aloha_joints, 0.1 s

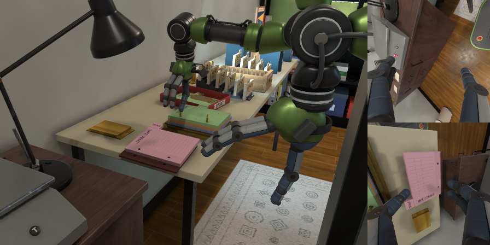R joints 18 -10 102 -13 -94 -88, 394 -268 946, 16 41 -90, 33 84 44, 75, tips 0 -47 145, 12 45 147, -12 45 147. L joints -14 -49 136 1 -91 14, 233 219 1014, 59 -1 -81, -81 0 -59, 126, tips 0 75 145, 12 -74 147, -12 -74 147. Torso joints 826. Base. Camera 306 674 1286, 6 -92 -39, -100 -8 3
[-0.249, -0.859, 2.373, 0.010, -1.581, 0.244, 1.00, 0.000, 0.075, 0.145, 0.012, -0.074, 0.147, -0.012, -0.074, 0.147, 0.320, -0.170, 1.789, -0.224, -1.638, -1.534, 0.60, 0.000, -0.047, 0.145, 0.012, 0.045, 0.147, -0.012, 0.045, 0.147, 0.826, 0.000, 0.000, 0.000]

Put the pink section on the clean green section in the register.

[-0.249, -0.859, 2.373, 0.010, -1.581, 0.244, 1.00, 0.000, 0.075, 0.145, 0.012, -0.074, 0.147, -0.012, -0.074, 0.147, 0.296, -0.165, 1.757, -0.256, -1.618, -1.506, 0.52, 0.000, -0.044, 0.145, 0.012, 0.043, 0.147, -0.012, 0.043, 0.147, 0.826, 0.000, 0.000, 0.000]
